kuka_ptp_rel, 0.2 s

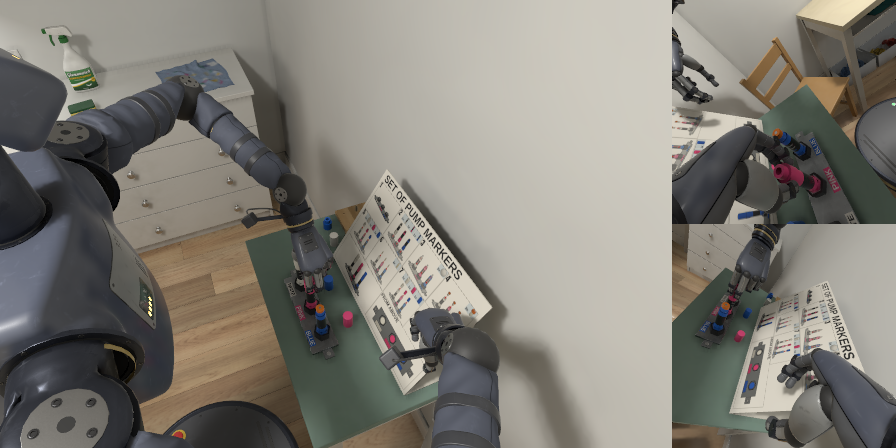R joints 75 52 -93 99 97 -44 -31, 519 -157 202, 0 0 -100, 34 94 0, 45, tips 15 16 124, 23 77 125, 6 77 125, -10 40 66, -22 40 60. L joints 71 53 -104 110 92 -36 -41, 402 129 124, 0 1 -100, -3 100 1, 17, tips 16 -31 124, 23 -63 125, 6 -63 125, -10 -42 56, -22 -42 51. Torso joints 823. Camera 243 -423 929, 26 63 -73, 91 -41 -3

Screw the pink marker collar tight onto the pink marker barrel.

R: PTP_REL {A1 -0.07, A2 0.01, A3 0.02, A4 -0.11, A5 0.12, A6 0.01, A7 -0.19}
L: PTP_REL {A1 1.16, A2 -4.60, A3 0.67, A4 -6.49, A5 12.54, A6 -10.99, A7 -24.35}
L: GRIP(2.4)
